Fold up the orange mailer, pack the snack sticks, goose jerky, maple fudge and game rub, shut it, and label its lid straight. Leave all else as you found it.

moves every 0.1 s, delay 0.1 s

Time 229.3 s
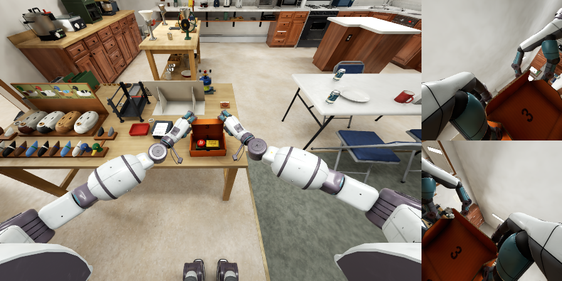C550 R519634394466552578460416538043t521527653i530591654m506591654e638614270 L475636391532547582462586465049t522476653i530407655m506406654e368620257 E500550

R502511483510493501500e504503487 L499510481510507500500t502501500
R502514480510493500500i500498500m500499500e509492495 L499514478508508502500
R502515478509493499500t501500500 L499516476505507504500t501500500
R502515478507493498500 L500517477503505505500t501500500
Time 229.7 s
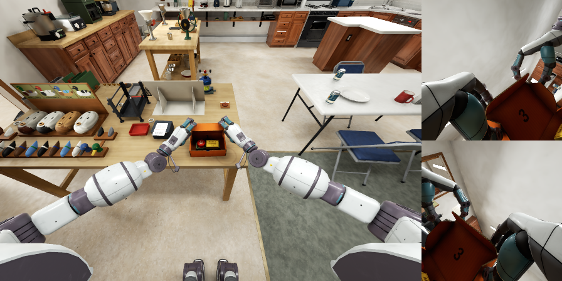C550 R520637387458540582458412522044t520526653i530591655m506590654e641613267 L475640383539538584458588480051t523477653i530406655m506406654e362614257 E500550

R502516477504494496500t501500500i500499500 L500519477501504505500
R503516478502495495500 L499519480500503505500i500502500
R502517480501497495500 L499516484500502504500t500499500
R501516483500498496500t501498500i500502500m500503500 L500513489500502502500i500503500
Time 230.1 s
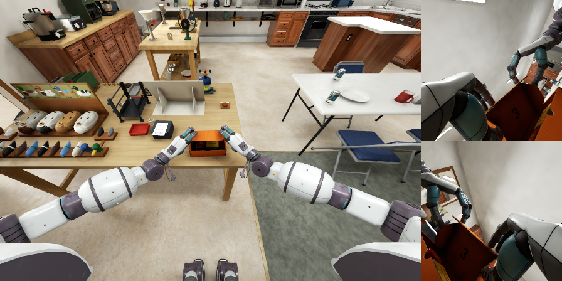C550 R521643378454538581452413513044t520526653i530590655m506590654e645610265 L475647374540539583451586484052t522478653i530405655m506406654e359612254 E500550

R500515486500498497500t501497501i500503500 L500507495500501501500
R501510491500498498500m500503500 Lt500499500i500503500
R501506496t500498500 Lt499500500i500503499m500501500
hold
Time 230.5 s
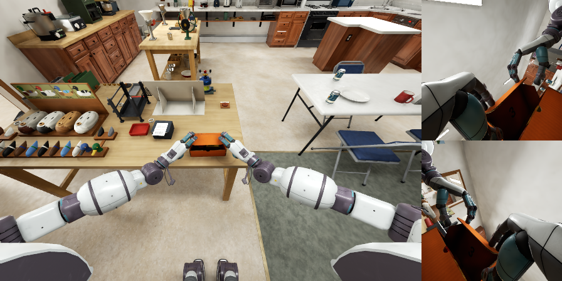C550 R521648373454539580449415512050t521523654i530594655m506594655e646609264 L475650372541539583450585485050t522477653i530407655m506406655e359611254 E500550

L500501501m500501500
hold
Ri500499500m500498500 L500500501
L498490503495497500500
L495477504490494500500i500501500e500509478
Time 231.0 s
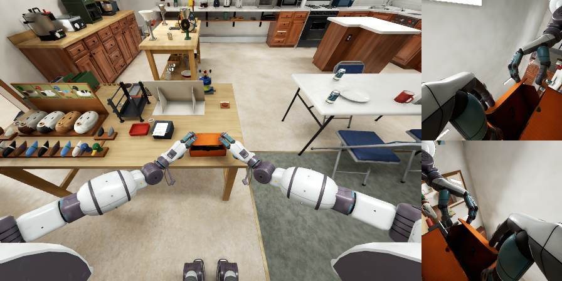C550 R521649373454539580449415512051t521523653i530594655m506595655e646609264 L475650372541539582449585484050t522477653i530408654m506406655e359612253 E500550

L495473503489492501500i500500501e504516472
Rm500497500 L498481500490494501500i500499501e509519475
Ri501499500 L502486499492495500500i500499500e505509489
Rm500497499 L503487500493495499500i500499500e497495505
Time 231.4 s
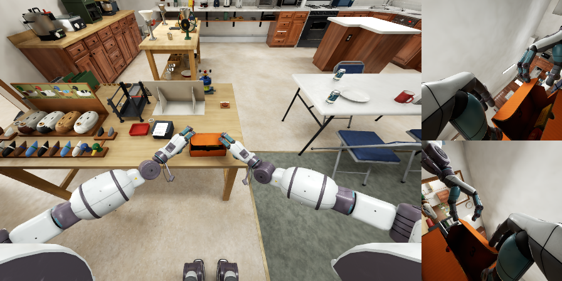C550 R521649373453539579449415512051t521523653i530593655m506594655e646609264 L473641373533552579451581468049t522477653i530408655m506407655e361617245 E500550

L502489501492494500500e489481517
Ri499500500 L501492501491494501500
L501489501492495501500
L504490500489493500500
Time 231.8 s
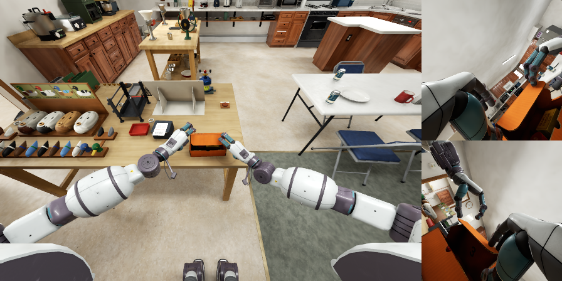C550 R521649373454539580449415512050t521523653i530593655m506594654e646609264 L474637373527560575454577455050t522477653i530407655m506407655e356608252 E500550

L507488500484490500500
L510486500481488501500
Rm501497500 L516489501477486501500
L525494502473484501500e526497556
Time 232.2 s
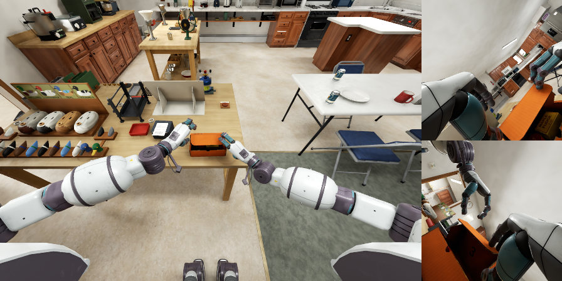C550 R521649373454539580449415512050t521523653i529593655m506594654e646609264 L477633373517575564461565434050t522477653i530407655m506407655e357601267 E500550

L535499503471483501500e543507565
L541505505470482502500e558515567
L541513507472483502500e564519558
L537520510477486502500e560517545
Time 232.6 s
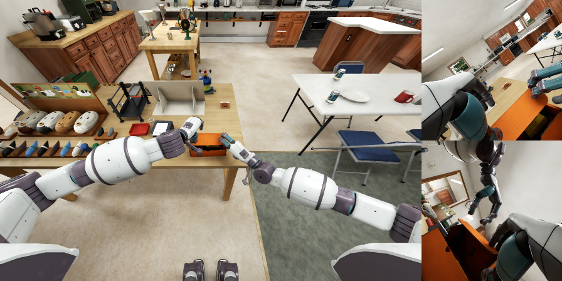C550 R521648372454539580449415512050t521523653i529593655m506593655e646609263 L489634372505595532480532408050t522477653i530407655m506407655e377605291 E500550

L528524509483489501500e546514529
Rm499497499 L519522507489493500500
L509514505494496500500
L504507503498498500500
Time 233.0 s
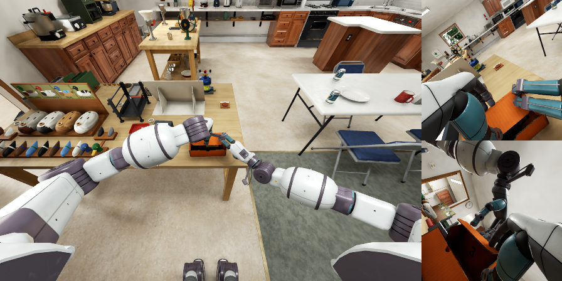C550 R521649373454539580449415512050t521523653i529593655m506592654e646609264 L499643375501599511492511401050t522477653i530406655m506407655e391610300 E500550

L501502501
hold
Rm500500501
hold
